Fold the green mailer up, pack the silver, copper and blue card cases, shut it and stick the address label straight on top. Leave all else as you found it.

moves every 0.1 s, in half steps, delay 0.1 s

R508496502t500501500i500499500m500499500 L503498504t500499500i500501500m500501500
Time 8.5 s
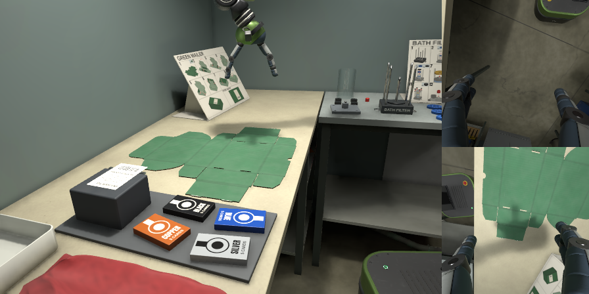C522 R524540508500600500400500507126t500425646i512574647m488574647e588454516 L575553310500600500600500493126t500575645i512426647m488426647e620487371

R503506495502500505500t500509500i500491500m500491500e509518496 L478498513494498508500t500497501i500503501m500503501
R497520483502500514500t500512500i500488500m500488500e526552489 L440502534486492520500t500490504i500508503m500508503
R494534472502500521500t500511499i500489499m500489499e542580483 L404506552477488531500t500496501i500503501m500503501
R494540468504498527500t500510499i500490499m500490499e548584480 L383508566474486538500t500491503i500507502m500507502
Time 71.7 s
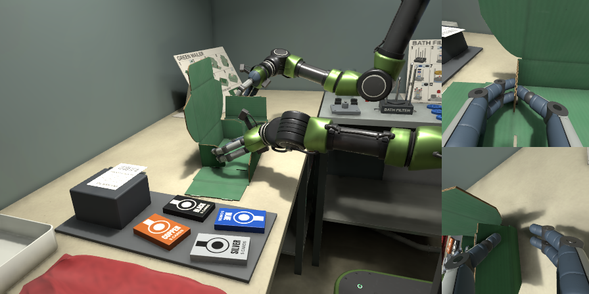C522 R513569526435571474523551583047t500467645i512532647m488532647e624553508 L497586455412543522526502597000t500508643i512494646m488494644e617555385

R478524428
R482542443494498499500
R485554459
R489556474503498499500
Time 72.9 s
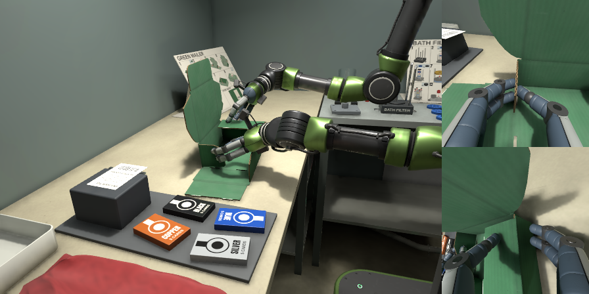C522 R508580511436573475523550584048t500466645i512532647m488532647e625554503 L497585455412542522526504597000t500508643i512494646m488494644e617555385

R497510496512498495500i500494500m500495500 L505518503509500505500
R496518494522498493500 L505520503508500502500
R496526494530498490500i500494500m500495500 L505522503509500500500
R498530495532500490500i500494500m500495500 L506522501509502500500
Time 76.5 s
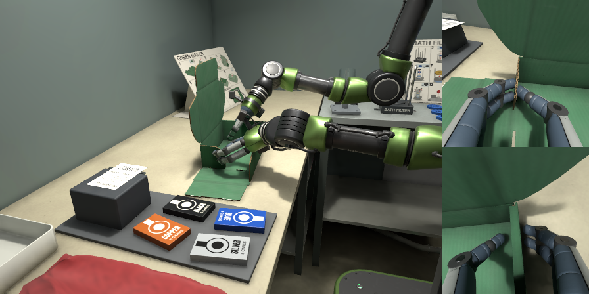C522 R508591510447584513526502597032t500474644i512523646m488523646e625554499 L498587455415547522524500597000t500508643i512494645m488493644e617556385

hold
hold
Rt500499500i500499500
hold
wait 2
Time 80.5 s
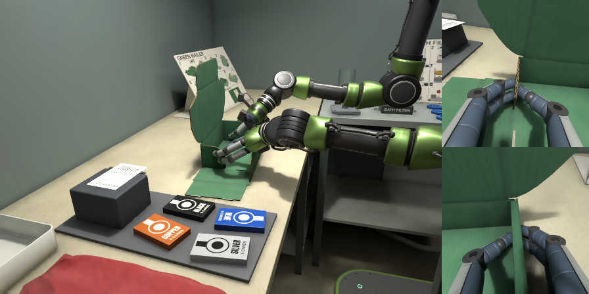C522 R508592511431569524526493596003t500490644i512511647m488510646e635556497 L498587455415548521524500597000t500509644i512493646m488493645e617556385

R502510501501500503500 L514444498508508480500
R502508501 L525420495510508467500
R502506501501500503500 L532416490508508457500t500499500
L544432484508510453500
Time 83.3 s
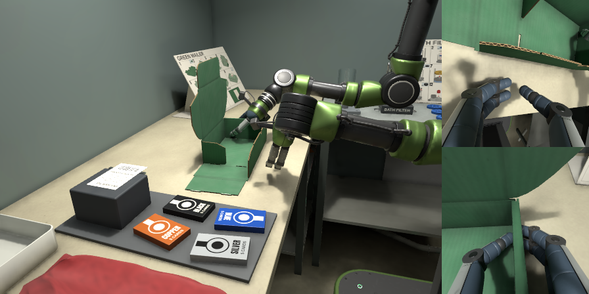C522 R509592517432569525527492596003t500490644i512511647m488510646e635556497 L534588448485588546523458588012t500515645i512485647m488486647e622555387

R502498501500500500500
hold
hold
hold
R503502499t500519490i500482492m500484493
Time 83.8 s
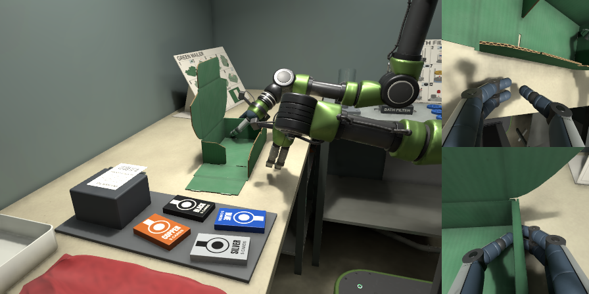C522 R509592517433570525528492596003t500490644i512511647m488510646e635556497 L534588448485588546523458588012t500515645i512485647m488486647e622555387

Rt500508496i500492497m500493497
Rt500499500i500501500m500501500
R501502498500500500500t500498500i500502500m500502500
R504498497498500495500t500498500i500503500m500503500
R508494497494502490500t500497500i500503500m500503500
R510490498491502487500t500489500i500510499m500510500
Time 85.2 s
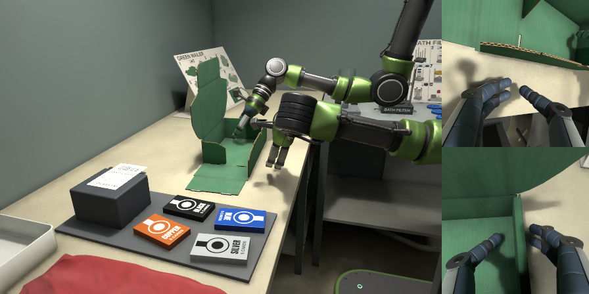C522 R512591516453585523528490596045t500468645i512531647m488530646e627554499 L534588448485588546523458588012t500515645i512485647m488486647e621555387

R500516491 L436502481
R502520496 L434504484
R504524500 L431504490500502500500
R506524501t500496501 L424506499498504495500
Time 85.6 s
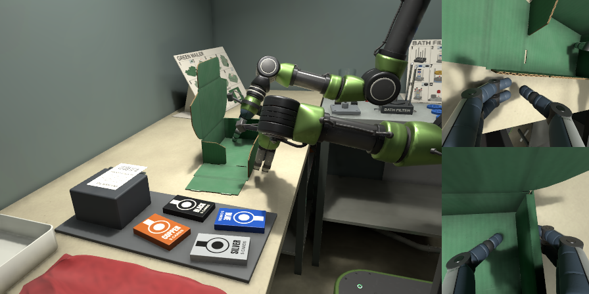C522 R512593514463589527528483594043t500471645i512531647m488531647e621553499 L524588445486588546524458587012t500515645i512485647m488486647e612556389

R505524503 L418508512497506489500
Rt500494502 L424508535493508483500
Rt500493503 L439504558491510478500
Rt500492503 L465502577490512475500t500501501
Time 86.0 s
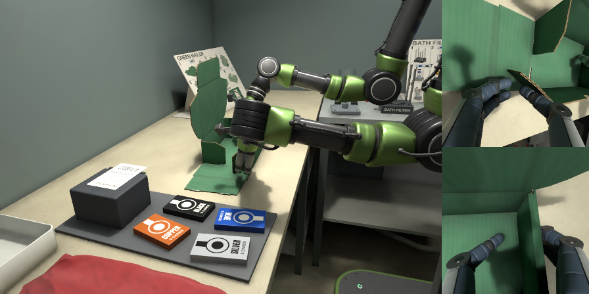C522 R512593513462589527528484595042t500472644i512531647m488531647e621553499 L513589445492589546525457587012t500515645i512485647m488486647e598555392

Rt500490503 L491498588490514472500
Rt500489503 L517496590491514473500t500502501
Rt500488503 L534492587491512473500
Rt500488503 L548488581492512476500
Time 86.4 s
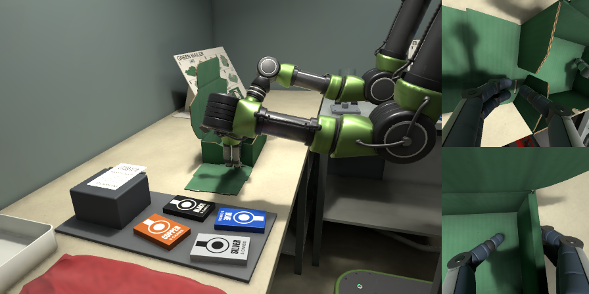C522 R512593513462589526528484595042t500472644i512531647m488531647e621553499 L509590457508591541525458587012t500515646i512485647m488486647e583553397

Rt500487503 L552482574493510478500
L541458552495508484500t500501500
Rt500486503 L523432530
L510410512
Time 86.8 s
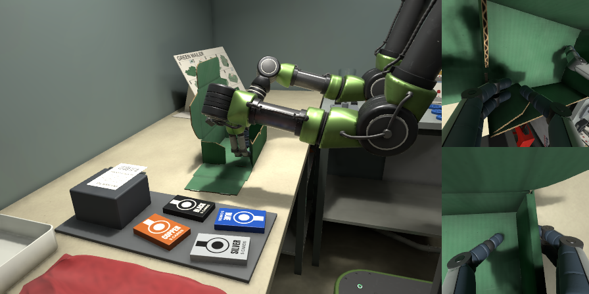C522 R512593514462589526528484595043t500471645i512531647m488531647e621553499 L516587469521590537525458587014t500516646i512485647m488485647e580551401

Rt500485502 L503404504t500499500
L502428501
Rt500485502 L501458498
Rt500485502
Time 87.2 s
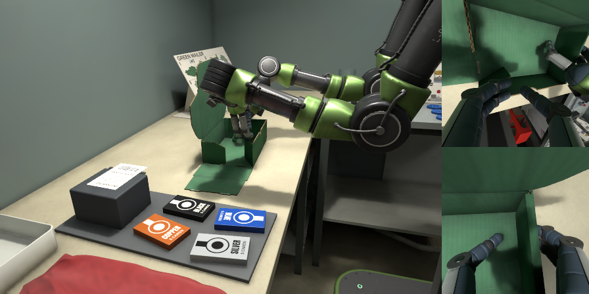C522 R512593514462589526528484595044t500470645i512531647m488531647e622553499 L518573471523590536525458587013t500516646i512485647m488485647e578550403

Rt500484502
hold
Rt500484502
Rt500483502
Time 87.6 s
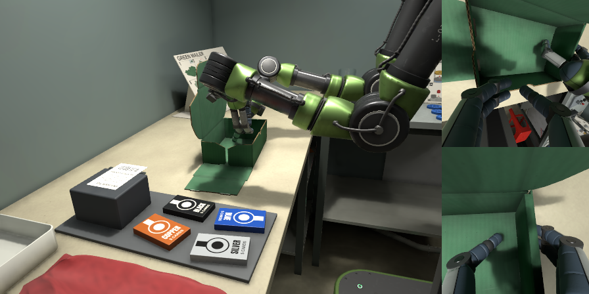C522 R512593514462589526528484595044t500470645i512531647m488531647e622553499 L518571470523590536525458587013t500516646i512485647m488485647e577550403

hold
hold
Rt500482502 L497500501
hold
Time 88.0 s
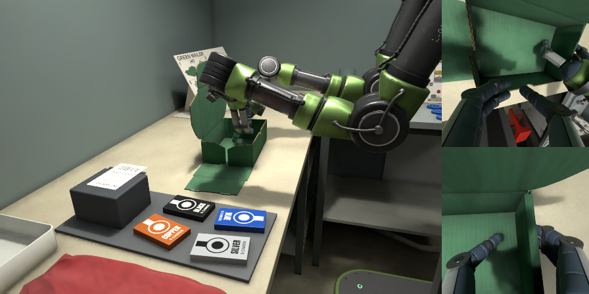C522 R512593514462589526528484595044t500469645i512531647m488531647e622553499 L518571470523590536525458587013t500516646i512485647m488485647e577550403

hold
Rt500482502
Rt500481502
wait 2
R505526498 L476498463504496509500t500508500i500492500m500493500
R506526501t500481502 L453496429507492517500t500510500i500490500m500490500
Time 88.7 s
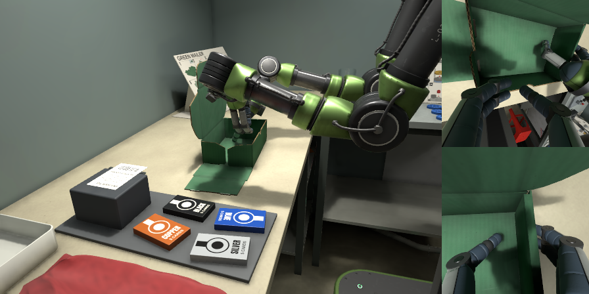C522 R512592514462589526528484595045t500469645i512531647m488531647e622553499 L517571470523590536525458587014t500516646i512485647m488485647e577550403

Rt500480502 L435494399509488522500
L427492388510486525500
R505528498 L424492385509486527500
Rt500482501 L422494384509488527500
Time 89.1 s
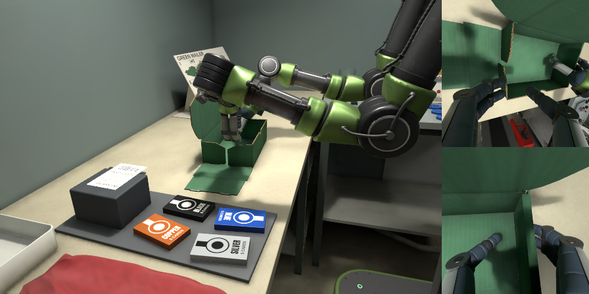C522 R513592515462589526528484595046t500467646i512531647m488531647e622553499 L508570456510590542525457587032t500525646i512476647m488476647e578551398

L424498385509488527500
L424508389509488527500
L428530400506490523500
L433556416502492519500
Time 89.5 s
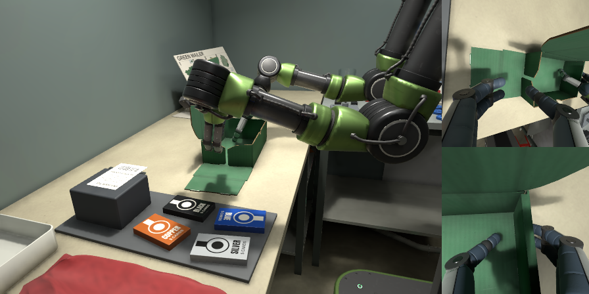C522 R513592515462589526528484595047t500467646i512531647m488531647e622553499 L496570438494588546525456586033t500525646i512475647m488475647e578551393

L441584436498494513500
L451600455496496507500
Rt500483502 L467600476
L483588494
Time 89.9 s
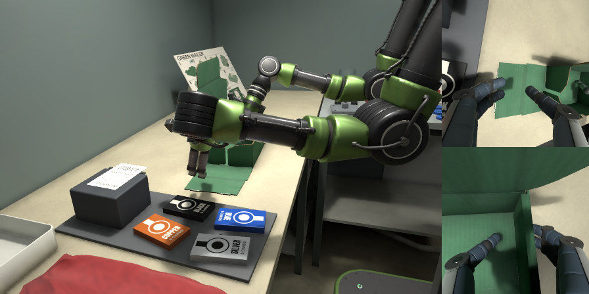C522 R513592515462589526528484595047t500467645i512531647m488531647e622553499 L487582428487588546526458587033t500525646i512475647m488475647e575550389

L495560509497500501500
Rt500484502 L503532517
L504512522
L507504522500500500500
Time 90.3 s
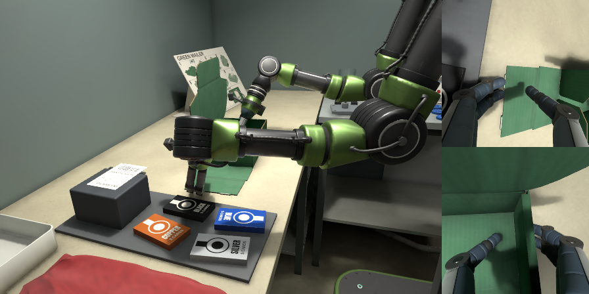C522 R513592515462589526528484595047t500467646i512531647m488531647e622553499 L486592428486588545526459587033t500525646i512475647m488476647e575550389

L503502515511500497500
L502500505524500492500m500501500
L500496500532500490500
L499490497535500489500m500505500
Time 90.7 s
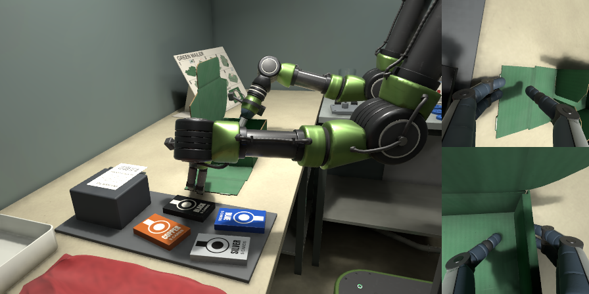C522 R513592515462589526528484595046t500468646i512531647m488531647e622553499 L486591430488586550525454585035t500525646i512475647m488472647e575550390

L500480500532500490500
L501470503527500491500m500508500
L503456508m500510499
L503448515m500513498
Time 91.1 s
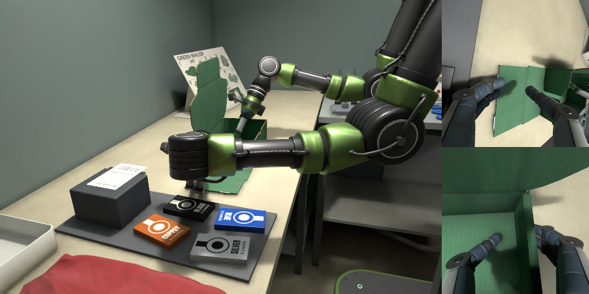C522 R512592515462589526528484595046t500468646i512531647m488531647e622553499 L486588429492577563522440577037t500525646i512475647m488467648e572549388

L507438526503500499500m500515497
L512434538495500502500m500517497
L518426557484500505500m500518496
L524422575476500508500m500517496
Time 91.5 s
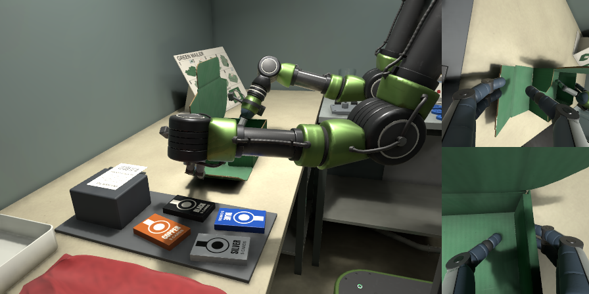C522 R512592514462589526528484595046t500468646i512531647m488531647e622553499 L487578432492577563522440577034t500525646i512475647m488473647e573549388

L529420589478500509500
Rt500483501 L530422596487498507500
L534430600497494510500m500502500
L535442603503492513500m500500499
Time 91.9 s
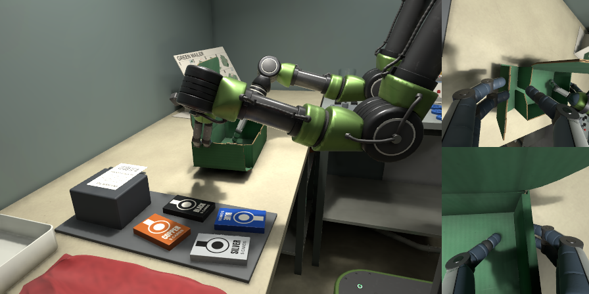C522 R513592515462589526528484595047t500467646i512531647m488531647e622553499 L490566445488584553524450583028t500525646i512475647m488484644e575550393

L539456608507490517500m500498501
L540472610510488521500m500497501
L540494606513486522500m500496502
L535506590514486521500m500496501
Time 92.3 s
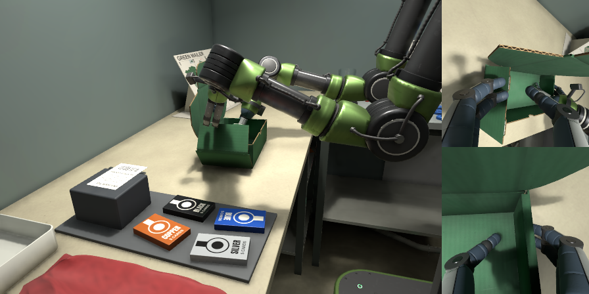C522 R513592515462589526528484595047t500467645i512531647m488531647e622553499 L496559462478581555524450583030t500526646i512475647m488481645e581552397

Rt500485502 L515502532509492513500m500495501
L492490471502496505500m500495501
L471486420497498505500
L462490393494496508500m500496501
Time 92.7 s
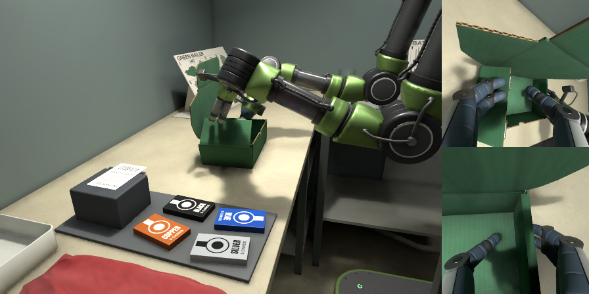C522 R513592515462589526528485595047t500467645i512531647m488531647e622553499 L498559467469577556524449583032t500526646i512475647m488477646e588554397

L457504382494492517500
Rt500485502 L454518375494490521500
L452528374495490522500
L449536375497490519500m500501500
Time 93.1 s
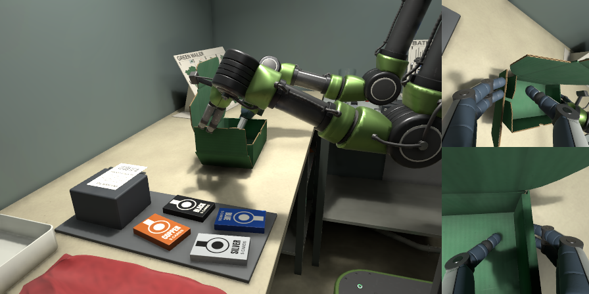C522 R513592515462589526528484595046t500467645i512531647m488531647e622553499 L491559448461575553525454585034t500526646i512475647m488474647e589554393

L452550383500492513500m500502500
Rt500486502 L456566397503494508500
L469584428504496505500
L482596460506498501500
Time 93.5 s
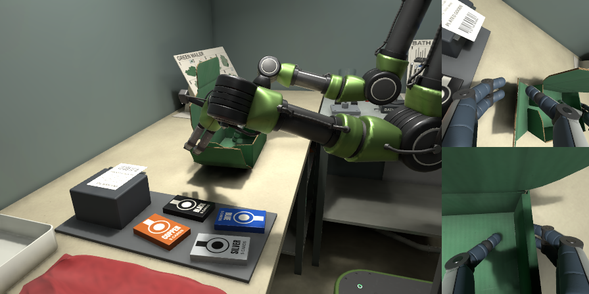C522 R512592515462589526528484595046t500467645i512531647m488531647e622553499 L484567430453572551525455586033t500526646i512475647m488475647e589554390

L493576483
L498546495
hold
hold
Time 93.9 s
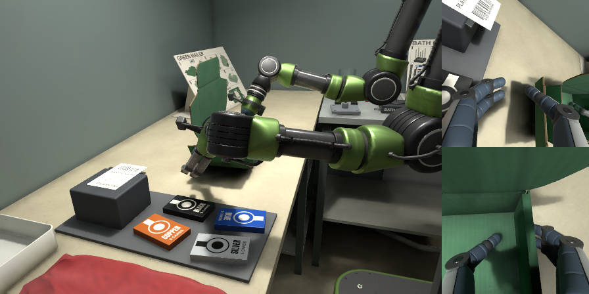C522 R512592515462589526528484595046t500468645i512531647m488531647e622553499 L483578427453571553525453585033t500526646i512475647m488476647e590554389

hold
hold
L507494526501500498500t500503500i500497500m500497500
L515486550t500507500i500493500m500493500
L519472568503502495500
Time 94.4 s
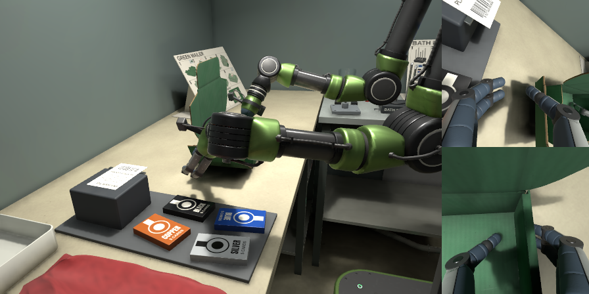C522 R512592515462589526528484595046t500468645i512531647m488531647e622553499 L483578428453571553524453585036t500527646i512474647m488474647e590554389

Rt500485503 L521460574503504495500t500506500
L523456574505504494500
L523460577505502494500t500503499
L526470581505502494500
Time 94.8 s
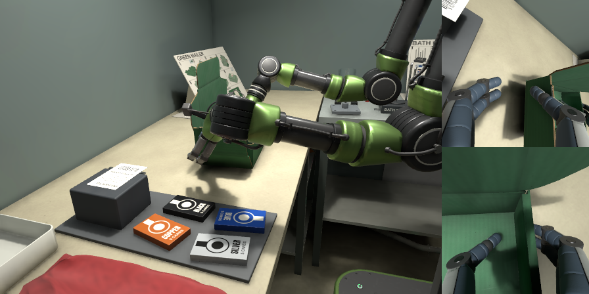C522 R513592515462589526528484595046t500468646i512531647m488531647e622553499 L486572439456571555524451584047t500533646i512469647m488469647e591555391

L526476585505502494500
L527488583
L524498580505502496500
Rt500485501 L523514574502502496500t500500501
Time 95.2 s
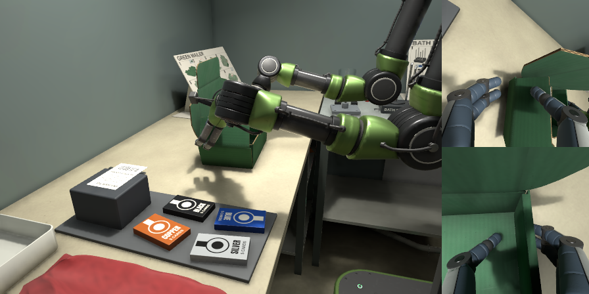C522 R513592515462589526528484595046t500468646i512531647m488531647e622553499 L490569452458571557524448582048t500534645i512468647m488469647e592555392

L520528566502502496500
L515544550504502497500
R505528498 L509554536506502496500
L502556521500500500500
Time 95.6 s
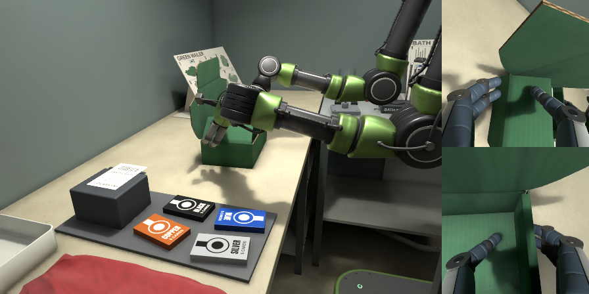C522 R513592515462589526528484595046t500468646i512531647m488531647e622553499 L493573462460571558523446581048t500534646i512468647m488469647e593555394

Rt500486501 L499548515489500503500t500499500
L497534510487500504500
Lt500497500
L496508503495500502500t500497499
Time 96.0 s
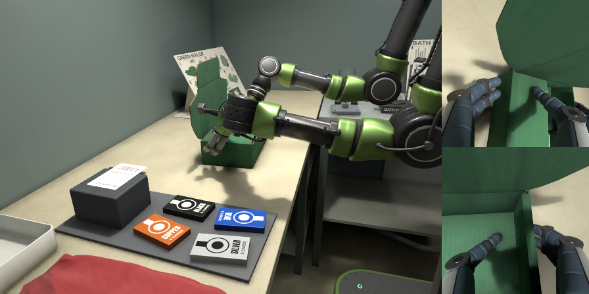C522 R513592515462589526528484595046t500467645i512531647m488531647e622553499 L493580465460572556524449583049t500535646i512468647m488469647e594555394

L497504501t500496499
hold
hold
Lt500497500
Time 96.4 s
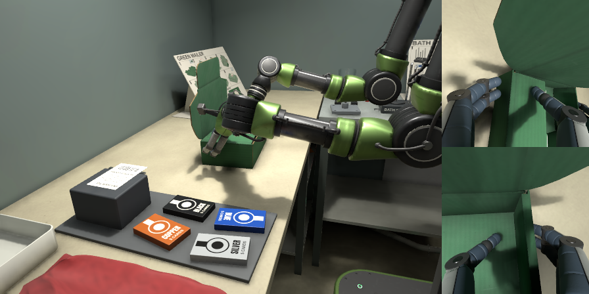C522 R513592515462589526529484595046t500467645i512531647m488531647e622553499 L493580465459573555524451583048t500533645i512468647m488469647e593555395

hold
L500506500495500502500t500500501i500505500m500506500
Rt500487502 L502514501484500505500
L503522504476500508500t500501500i500505500m500506500
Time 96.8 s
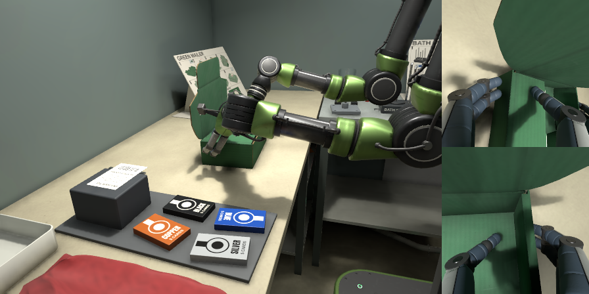C522 R513592515462589526529484595046t500467645i512531647m488531647e622553499 L493580465459573554525452584045t500534646i512471647m488471647e593555395

L503530504470500510500i500506500m500506500
L503532504466500510500i500506500m500506500
L503536504463500510500i500506500m500506500
L501534503458500512500i500506500m500506500
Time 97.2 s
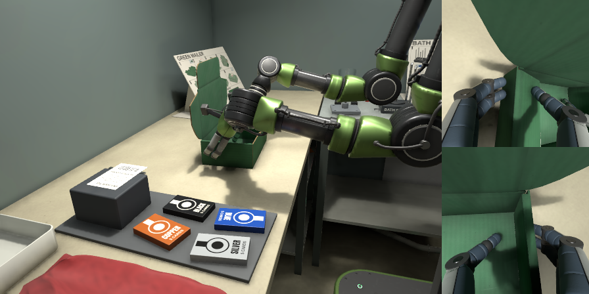C522 R513592515462589526528484595046t500468645i512531647m488531647e622553499 L493585465455579542527467590040t500535646i512477647m488478647e594555395

L501534503455500513500i500506500m500501500
L499530502452500514500t500499500i500506500
L499526502454500515500i500506500
L498518499465500511500i500506500
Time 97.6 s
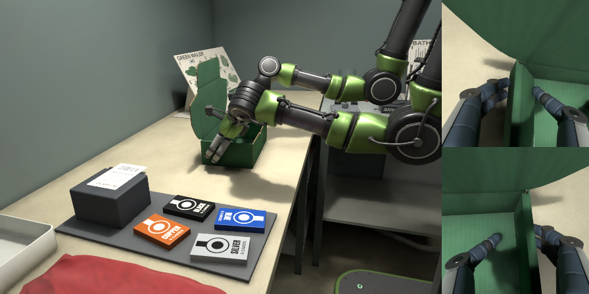C522 R513592515462589526528484595046t500468645i512531647m488531647e622553499 L493590465450584523528491596036t500536646i512484647m488480647e593555397

L497510496481500506500t500495499i500504498m500505498
L498504495500500500500t500485497i500510496m500512496
L498502495513500496500t500476493i500516492m500518493
L498500495522500493500t500476492i500517492m500516493
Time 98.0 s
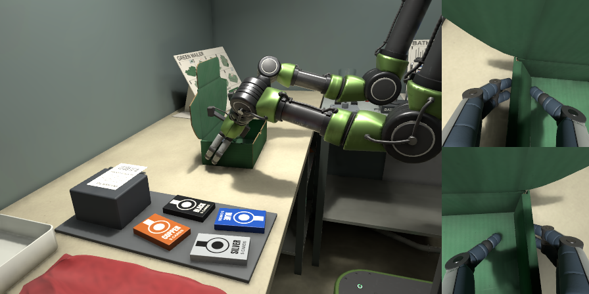C522 R512592515462589526528484595046t500468645i512531647m488531647e622553499 L493591464447584515528501596024t500529644i512488646m488487645e592554399

L500500496524500492500t500479493i500521491m500517494
L502498496522500493500
Lm500516494
hold
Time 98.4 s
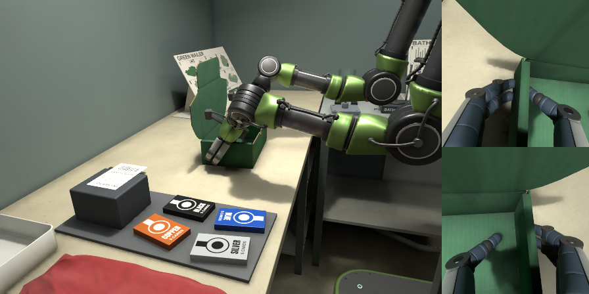C522 R512592514462589526528484595046t500468645i512531647m488531647e622553499 L493592463450584524528489595011t500521643i512493645m488492644e593555397

Lt500488496m500514494
L504496506t500488496i500519492m500517493
Lm500518493
Lm500518492
L503498508498500508500
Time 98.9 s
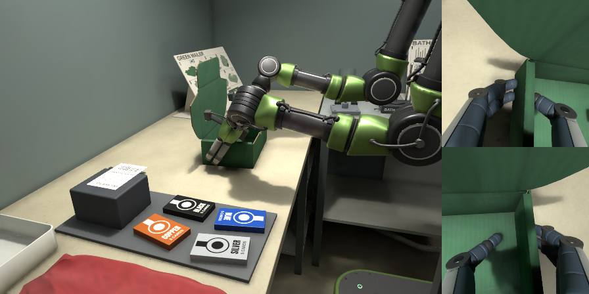C522 R512592514462589526528484595045t500469645i512531647m488531647e622553499 L493592463451583525527487595004t500516642i512496645m488494644e594555397

L503500511490500520500
Rt500485503 L504504513482500531500
L504508513477500540500i500518490
Rt500485502 L504514513483502543500
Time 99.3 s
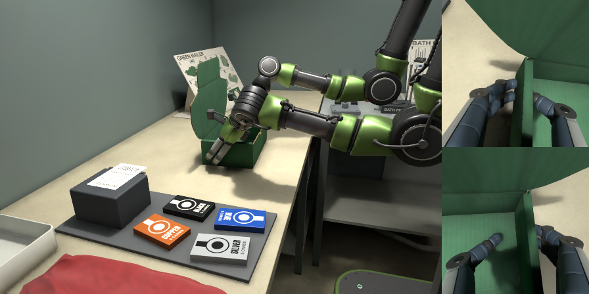C522 R512592514462589526528484595045t500469645i512531647m488531647e622553499 L493592463445580521528494596004t500516642i512496646m488495644e596555396

Rt500484502 L505520512492502538500
L504522509499502529500t500489496i500520489
Lt500487494i500518491m500514494
Rt500484501
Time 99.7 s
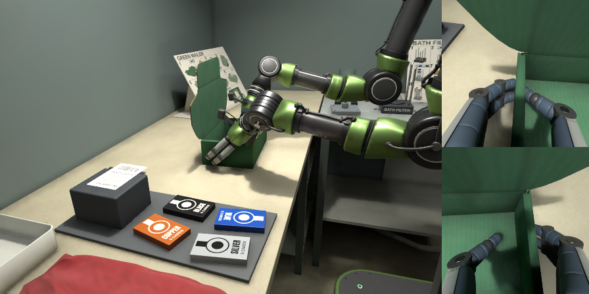C522 R513592514462589527529484594045t500469646i512531647m488531647e622553499 L493592463429569516528506596003t500515642i512494646m488495644e601556394

L503520508501502507500
Rt500484501
hold
Rt500484501
R504526500t500499500i500498499m500497499 L503516508t500493497i500510495m500507497
R504520500t500510498i500491498m500491498 L504514506501500507500t500500501i500501500m500501500
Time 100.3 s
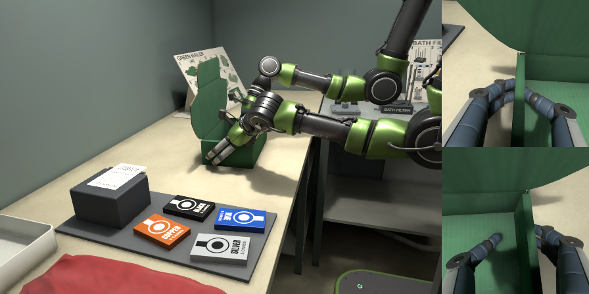C522 R513592515462589527529484594046t500468646i512531647m488531647e622553499 L493592463429569516528506596003t500515641i512494646m488495644e601556394

R504516500502500496500t500520494i500485496m500484496 L502510505502500505500t500502500i500499500m500499500
R505508503t500525492i500481495m500481495 L501506503500500504500t500503500i500498500m500498500
R503500504502500501500t500494503i500504502m500505502 L500502500500500504500t500503500i500497500m500497500
R500488500i500509503m500510503 L499500497500500504500t500510501i500488499m500487500
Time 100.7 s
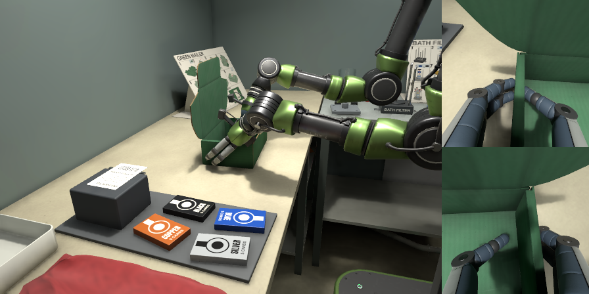C522 R513594515463589527529484594017t500486640i512521644m488519644e622554499 L493592463430570516529506596008t500517642i512492647m488492645e601556394

R503464495501500503500t500484505i500511503m500513503 L503474495501498503500t500520503i500476499m500474501
R506430492t500489502i500504500m500505500 L510432494t500527503i500470500m500470502
R509398496500498504500t500496501m500501500 L519396485502494501500t500530502i500469500m500470501
R513382500499492511500t500499500i500499500m500499500 L524382472503488499500t500529501i500471500m500472501
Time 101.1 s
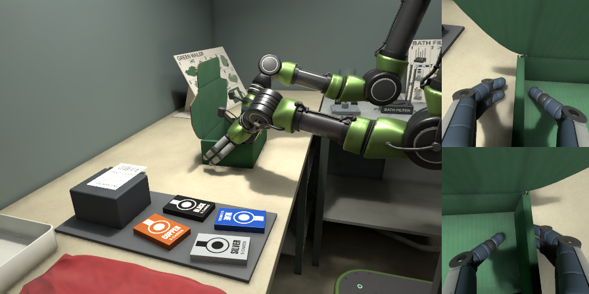C522 R513590514462589527529484594041t500471646i512529647m488529647e622554499 L493589463430570516529506596048t500536645i512471647m488470646e602556394

R515394510497484519500t500501500i500499500m500499500 L524400449505478494500t500523501i500475500m500475500
R515420519495478527500 L518434430508466488500t500513500
R512446524493472532500 L513466417510458485500t500504499
R510466528493470537500 L510488411513454484500t500498499
